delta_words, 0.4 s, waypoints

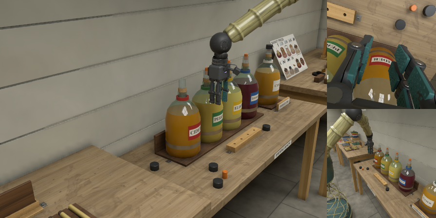R 217 466 1312, -1 100 1, -67 0 -75, 38. Base. Camera 770, -1 36 93, 100 3 0

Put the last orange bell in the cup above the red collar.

R right 8 down 127 near 90 tipaway 0 B500500500
